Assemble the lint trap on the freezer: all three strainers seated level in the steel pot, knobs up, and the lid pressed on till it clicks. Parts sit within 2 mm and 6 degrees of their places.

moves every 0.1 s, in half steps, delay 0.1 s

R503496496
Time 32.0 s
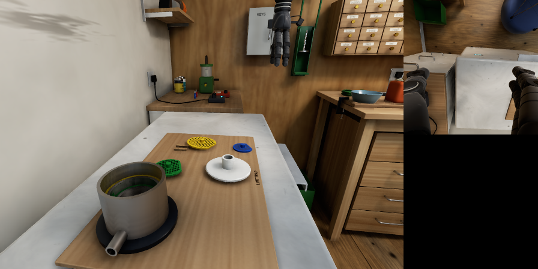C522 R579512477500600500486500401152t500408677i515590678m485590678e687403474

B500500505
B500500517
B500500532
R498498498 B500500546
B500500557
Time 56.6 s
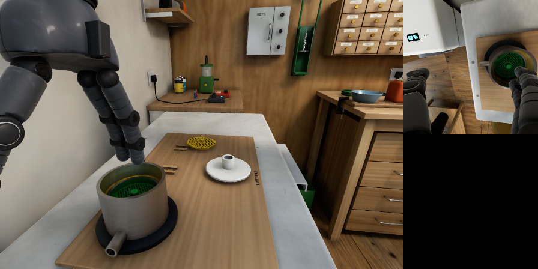C522 R463535299496598479533521592152t500408677i515592677m485591678e529411401

hold
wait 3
R509500518
R518504539
R526508561
R530512576
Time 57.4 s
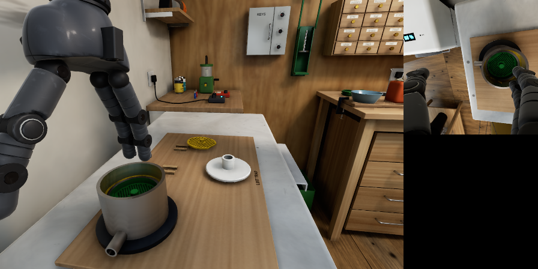C522 R465536305495598479532521592152t500408677i515590678m485591678e531411405

R536516589502500502500e535524581
R539518598e540530588
R540518602e546530589
R538518600e549530585
R540520600e551534583
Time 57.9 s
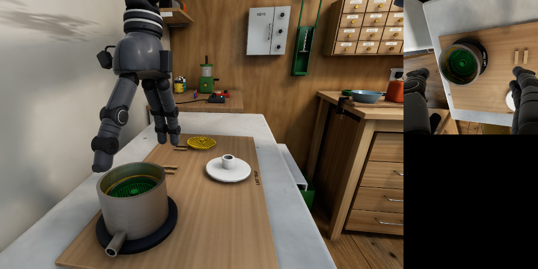C522 R474541332494598479532522592152t500408677i515590678m485591678e543417429

R540520600502500500500e555538582
R540520600e558544580
R538522600e560550579
R538524600502498500500e562556577
R537526595e563562573
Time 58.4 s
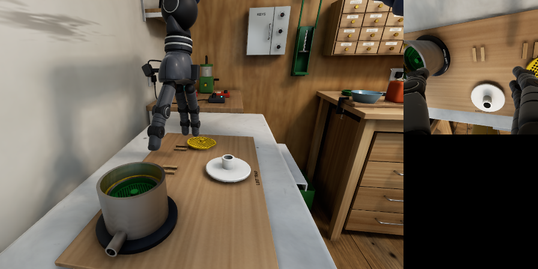C522 R485548361494598479532522592152t500408677i515590678m485591678e560428453

R531526580e553560559
R526526563504500501500e541554545
R516520541
R509514522
R505506507
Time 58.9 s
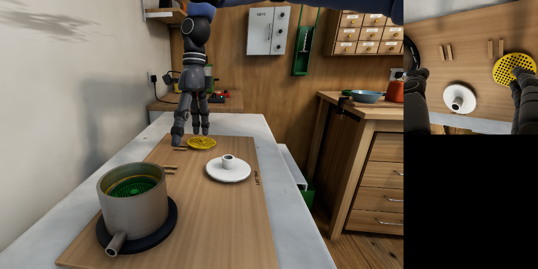C522 R491555379493598480531521593152t500408677i515590678m485591678e574444469

hold
hold
R506494501499502506500
R510494502496502512500
R510502500496500510500
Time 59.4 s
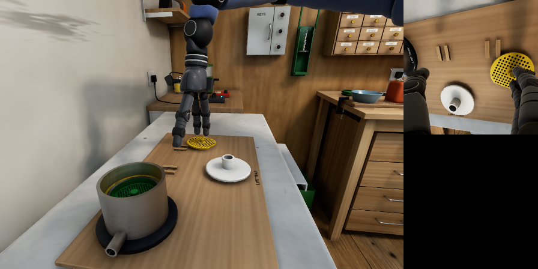C522 R492556380490597480531522592152t500408677i515590678m485591678e576446470

R507510497499498506500
R501512496499500504500
R500512498
R502512498
R500512498
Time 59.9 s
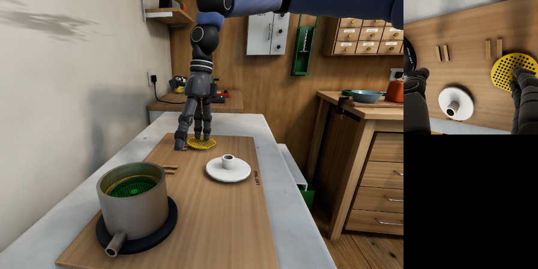C522 R492560380486597478530525592152t500408677i515590678m485591678e579452474

R501512496m500501499
R499514494
hold
R500508498m500498501
hold
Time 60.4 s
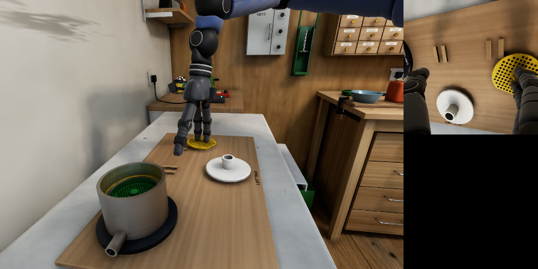C522 R492562379487597480530523592152t500408677i515593677m485593677e576449472

hold
R502490500
R501472496
R494450477
R486436451498500500500i500501500
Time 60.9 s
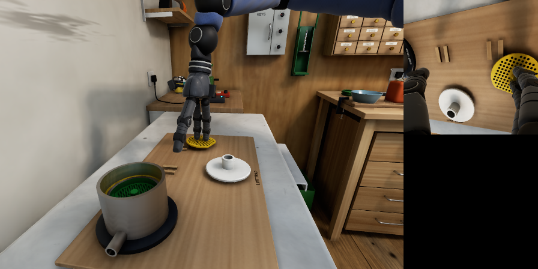C522 R491558379487597479530524592152t500408677i515591678m485591678e577449472

R476436427500502498500e450426447
R468446412500504498500e438426433
R463454405500504498500e433430426
R463458403498502498500
R465460403498502498500
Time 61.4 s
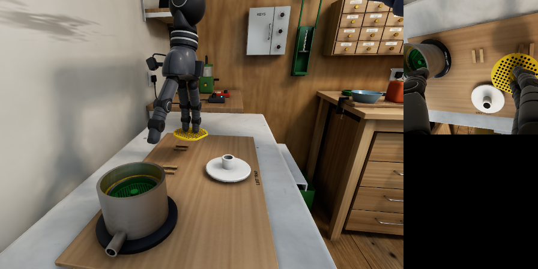C522 R483544356488597480533523591152t500408677i515591678m485591678e563429456

R463462403500504498500
R464466401500504498500
R464468399498504498500e443472418
R462470400e445480418
R462474400500502500500e446482412
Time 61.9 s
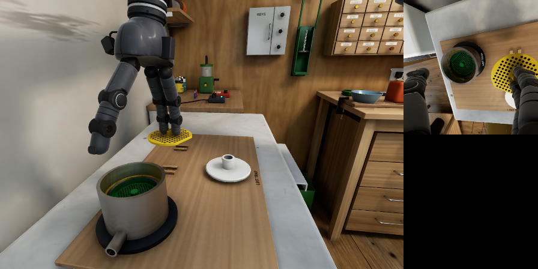C522 R472535328490598480537522590152t500408677i515591678m485591678e546414430

R462482398500504498500
R464494401498504498500
R469508418
R478520438500502500500
R489522466
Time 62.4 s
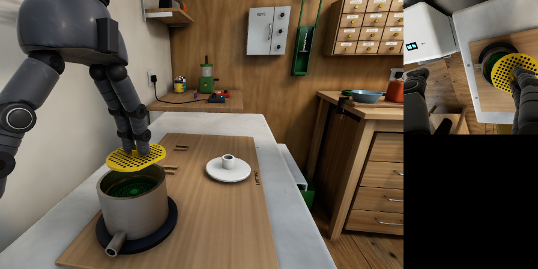C522 R462534303492598481540521589152t500408677i515591678m485591678e532409405

R496518485
R502510498
hold
hold
hold
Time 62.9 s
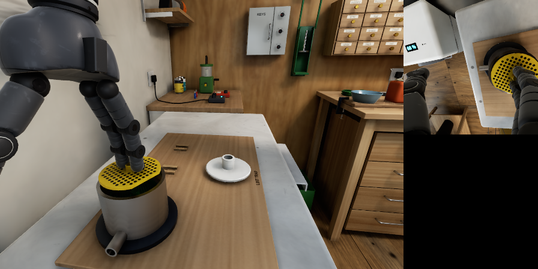C522 R461538300491598481540521589152t500408677i515591678m485591678e529411399

R503504496502500502500e492512501
R505508497501502504500
R504508499502502502500
R502506498
R500506498
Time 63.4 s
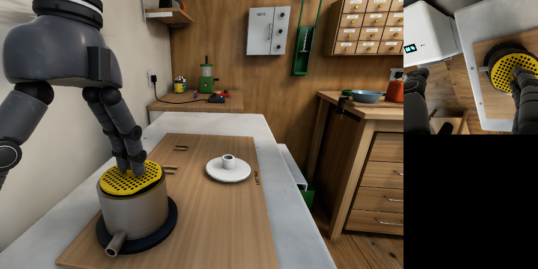C522 R461540300490598482541521589152t500408677i515591678m485591678e528412400

R502508498
R504510499
R502514498
R502514498
R502512498
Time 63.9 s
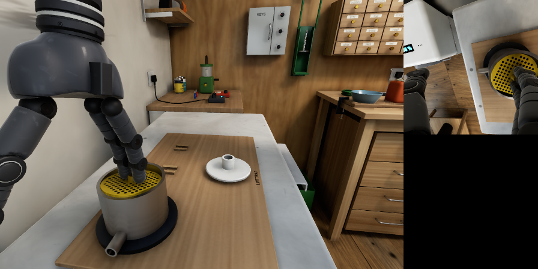C522 R461544300490598482541520589152t500408677i515592678m485592678e527413399

R502510498
R502510498
R502508498
R502506498
hold
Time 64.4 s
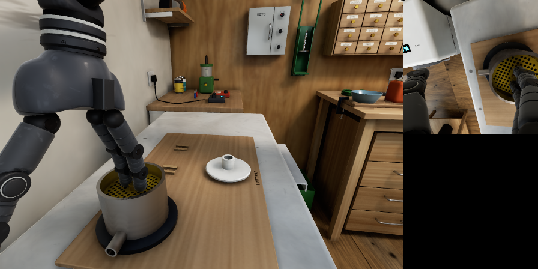C522 R461548300490598482541520589152t500408677i515591678m485591678e526415398

hold
R502500498i500508496
Ri500518490
Ri500518490
Ri500518489
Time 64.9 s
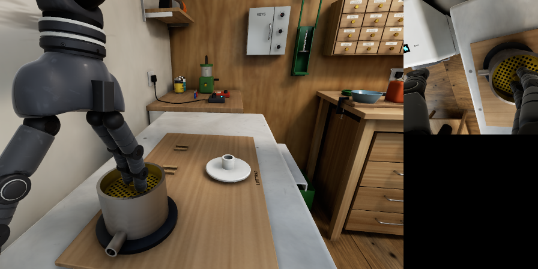C522 R461548300490598483541520589152t500408677i515602673m485592677e525415398

Ri500507496
Ri500499501
Ri500495504
Ri500495503
Ri500497502
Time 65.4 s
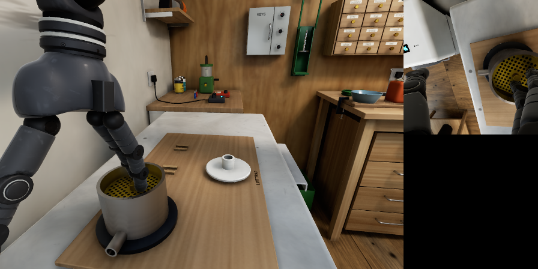C522 R461548300490598483541520589152t500408677i515609669m485592677e525415398

hold
hold
R504494499
R505484497
R505468497
R504452499e511490510
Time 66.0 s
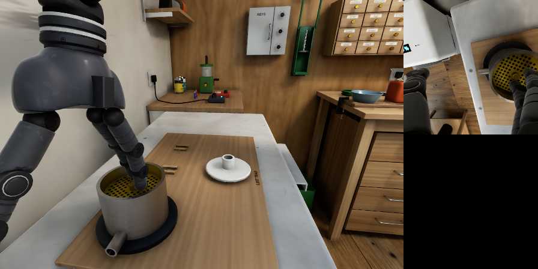C522 R461546299490598482541520589152t500408677i515607670m485591678e526414398

R504446499
R502450500
R502468498
hold
R502498498
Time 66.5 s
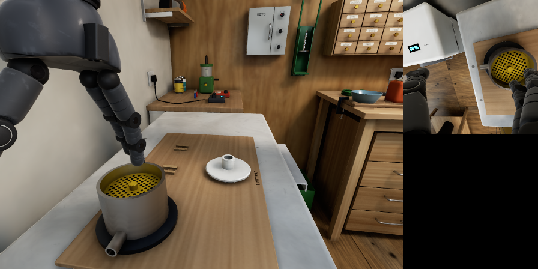C522 R461535299490598482541521589152t500408677i515607670m485591678e530409400

hold
R504496501t500504500i500479508m500495500
R513496508t500512500i500471508m500488500
R525498522502500500500m500488500
R543502544504500499500t500508500i500486501m500489500
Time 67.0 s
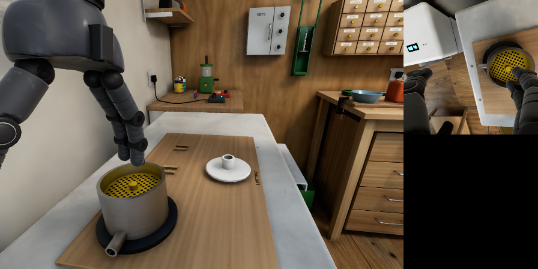C522 R463535301490598482541520589144t500417677i515584678m485582678e530409401

R559506558507500497500t500505500i500488500m500489500e522504548
R568510568507498495500t500504500i500489500m500489500e527508557
R571514573507498495500t500504500i500488500m500489500e531508560
R573514573507500495500t500506499i500488500m500489500e531508558
R573516573509500495500t500509500i500488500m500489500e531510556
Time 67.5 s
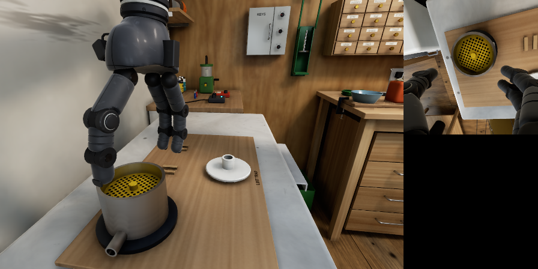C522 R479539320492599487541515590117t500425677i515565678m485565678e538409415

R571518575509500495500t500510500i500488500m500489500
R571518575509500495500t500510500i500488500m500489500
R571518573509500493500t500509500i500488500m500488500
R571520571507498493500t500509500i500488500m500488500e533524556
R569524572507498495500t500510500i500488500m500488500e535532560
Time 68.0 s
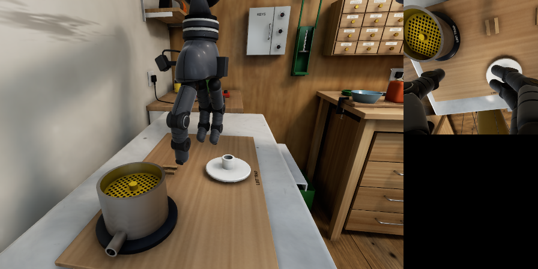C522 R499544341496600494541507591085t500440677i515547678m485547678e549412432

R567528570509500495500t500510500i500488500m500488500e533530556
R558526556507500495500t500510500i500489500m500489500
R545526544507500497500t500511500i500495500m500494500
R528522527t500512500i500496500m500496500
R516518513t500512500
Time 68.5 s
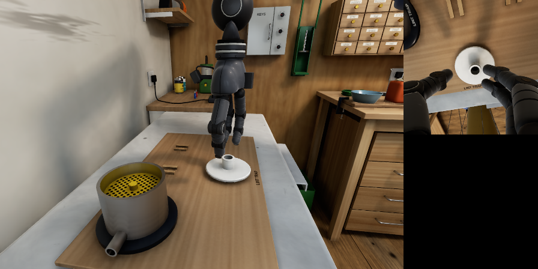C522 R514552357499600499541501591054t500456677i515532678m485532678e558419446

R508508503502500498500t500503499i500497499m500496499
Rt500510497i500492498m500491498
Rt500503500i500499500m500499500
Rt500510498i500495499m500495499
R502498498t500500501i500504501m500504501
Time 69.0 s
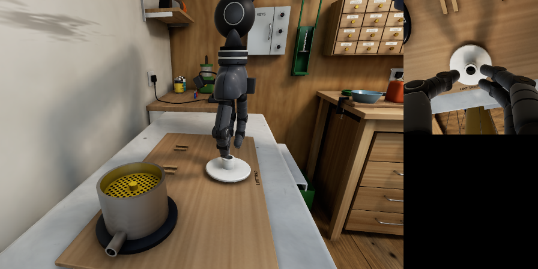C522 R515554358500600500541500591037t500468676i515527677m485527677e558420447

R501514496
R499530494
R499536496
R501534496500500500500m500501500
R502524498
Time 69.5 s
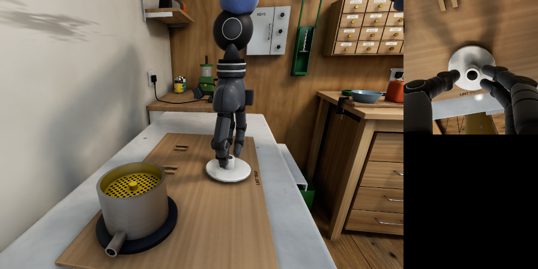C522 R514561358500600500541500591039t500468676i515530678m485530678e554422445

R504512499
R504504499
hold
hold
hold
Rt500508500i500492500m500491500
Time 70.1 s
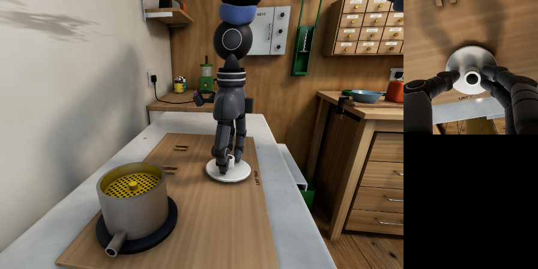C522 R515564358500600500541500591040t500468676i515530678m485530678e552424444

Rt500512500i500488500m500488500
Rt500512500i500488500m500488500
Rt500502499i500498499m500498499
Rt500508497i500495498m500494497
Rt500517492i500489495m500487494
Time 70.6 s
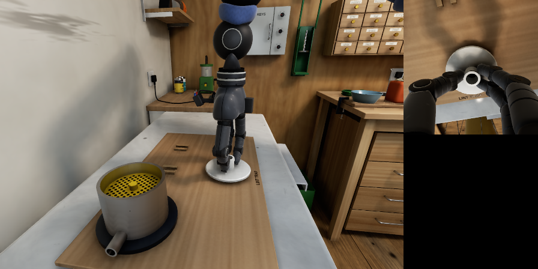C522 R515564358500600500541500591021t500477676i515521678m485521678e552424444

Rt500522490i500484494m500482493
Rt500520491i500484494
Rt500520492i500483494m500482494
hold
hold
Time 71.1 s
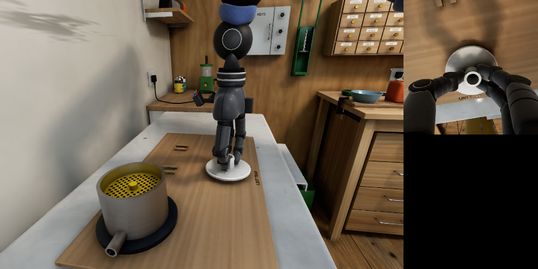C522 R515564358500600500541500591018t500480675i515520677m485520677e552424444

R501480496e507504509
R495460493500498500500
R480442476500490500500
R459428457500482500500
R443428440502476500500
